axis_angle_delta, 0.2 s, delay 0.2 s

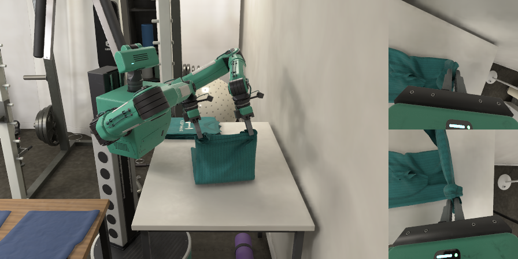R 399 -24 1036, 33 -4 -94, 53 -82 22, 7. L 589 102 1035, 32 -4 -95, 53 -82 22, 7. Base. Camera 1022 -1276 1657, -42 82 -39, 89 45 -2

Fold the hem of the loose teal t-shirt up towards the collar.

right position: -0.7 1.2 0.2; rotation: -0.90 -0.43 0.02 1.0; gripper: 0.5
left position: -0.7 1.2 0.2; rotation: -0.98 -0.21 0.00 1.0; gripper: 0.6
